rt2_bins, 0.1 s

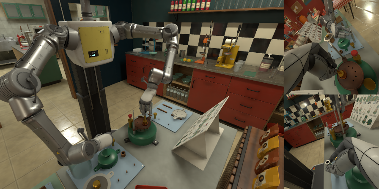R 433 -240 114, -76 26 -60, 37 93 -7, 5, tips 15 32 135, 18 58 136, 7 49 68, -11 47 60. L 544 3 209, 0 0 -100, -24 97 0, 4, tips 17 -39 134, 26 -56 135, 7 -63 136, -11 -46 60. Base. Camera 980 -505 700, -59 65 -48, 74 67 0

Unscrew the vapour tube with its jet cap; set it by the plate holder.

0 128 128 128 128 128 128 255 128 128 128 128 128 128 128 128 128 128 128 128 127 128 128 127 129 152 255 128 128 128 128 128 128 128 128 128 128 128 128 128 128 128
